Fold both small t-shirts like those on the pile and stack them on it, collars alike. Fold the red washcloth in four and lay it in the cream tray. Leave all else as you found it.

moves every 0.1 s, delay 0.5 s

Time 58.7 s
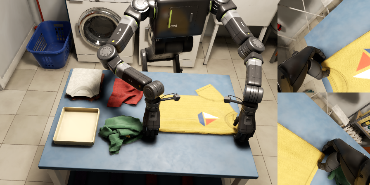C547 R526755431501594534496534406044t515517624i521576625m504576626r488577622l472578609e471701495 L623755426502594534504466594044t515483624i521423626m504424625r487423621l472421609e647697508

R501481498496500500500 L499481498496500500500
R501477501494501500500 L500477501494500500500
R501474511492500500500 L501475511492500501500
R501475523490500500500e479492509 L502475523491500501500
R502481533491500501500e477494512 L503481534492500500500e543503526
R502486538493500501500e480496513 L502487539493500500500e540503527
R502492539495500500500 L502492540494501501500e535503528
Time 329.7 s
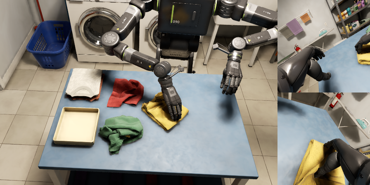C547 R551756458500600500544500410096t514488623i521602625m504606626r487607621l472605602e473701521 L609724464477589461512543590062t515492624i521415625m504415625r487414621l474417611e698678530

R501499504500513500500 Ll500499500
R500499503500512500500 Ll500499500
R500499503500512500500t501500500
R500499504500512500500 Ll499498499
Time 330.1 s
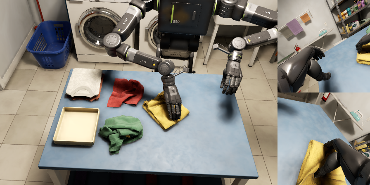C547 R552756459500600500526500403096t515488623i521602625m504606626r487607621l472605602e475703520 L609724464477589461512543590062t515492624i521415625m504415625r487414621l474415610e697678530

R500499504500511500500 Ll499498499
R500500504500509500500
R500499503500507500500 Ll500499500
R499499502500505500500e503499497 Ll500499500
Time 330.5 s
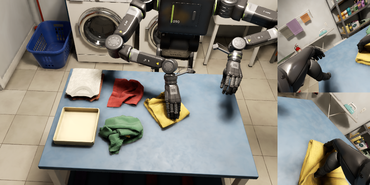C547 R553756460500600500512500401096t515488623i521602625m504606626r487607621l472605602e478705520 L609724464477589461512543590062t515492624i521415625m504415625r487414621l474415610e697678530

R499499501500503500500e501498498
Rt501501500 Ll499498499
R499499501 Ll499498499
Ll500498499
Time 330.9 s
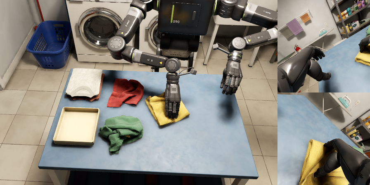C547 R553756461500600500499500400096t515488623i521602625m504606626r487607621l472605602e481707519 L609724464477589461512543590062t515492624i521415625m504415625r487414621l474416611e697678530

Ll500499499
Rt500499500 Ll500499500
Ll499494498
R498499501
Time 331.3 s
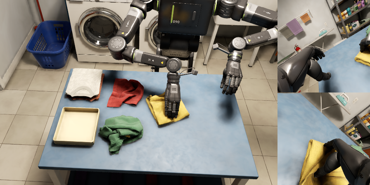C547 R553756461500600500496500400096t516489623i521602625m504606626r487607621l472605602e481706519 L609724464477589461512543590062t515492624i521415625m504415625r487414621l473417611e698678530

hold
Ll499499500
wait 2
Ll500498499
Ll500498499
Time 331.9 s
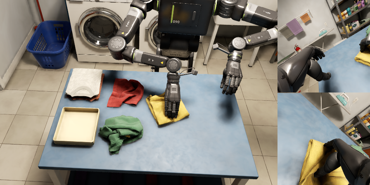C547 R553756461500600500496500400096t515488623i521602625m504606626r488607621l472605602e481706519 L609724464477589461511543590062t515492624i521415625m504415625r487414621l474416610e698678530

hold
Ll500499500
Ll500499500
hold
Ll499498499
Ll499498499
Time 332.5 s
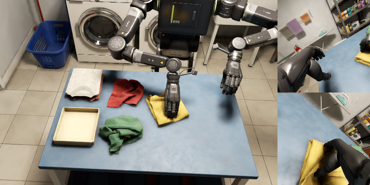C547 R553756461500600500496500400096t516488623i521603625m504606626r488607621l472605602e481706519 L609724464477589461512543590062t515492624i521415625m504415625r487414621l474416611e698678530

hold
Ll500499500
Ll500499500
hold
Ll500498499
Ll500498499
hold
Ll500499500
Ll498494498
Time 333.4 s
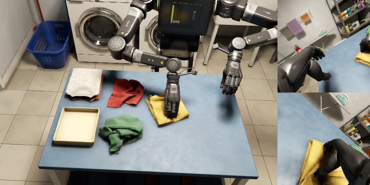C547 R553756461500600500496500400096t516488623i521603625m504606626r488607621l472605602e481706519 L609724464477589461512543590062t515492624i521415625m504415625r487414621l473416611e697678530

hold
hold
Ll500499500
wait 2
Ll500498499
Ll499498499
Ll500498499
Ll500499500
Ll500499500
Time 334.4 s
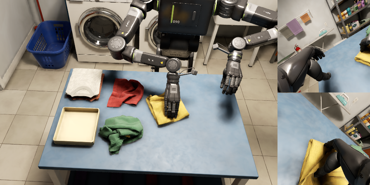C547 R553756461500600500496500400096t516488623i521603625m504606626r488607621l472605602e481706519 L609724464477589461512543590062t515492624i521415625m504415625r487414621l473415610e697678530

hold
Ll499498499
Ll499498499
hold
Ll500499500
Ll500499500
hold
Ll500498499
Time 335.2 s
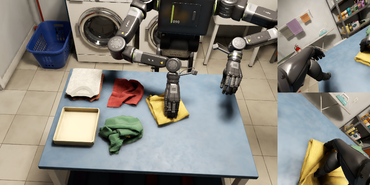C547 R553756461500600500496500400096t516488623i521603625m504606626r488607621l472605602e481706519 L609724464477589461512543590062t515492624i521415625m504415625r487414621l473416611e697678530

Ll500498499
hold
Ll500499500
Ll498494498
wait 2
Ll500499500
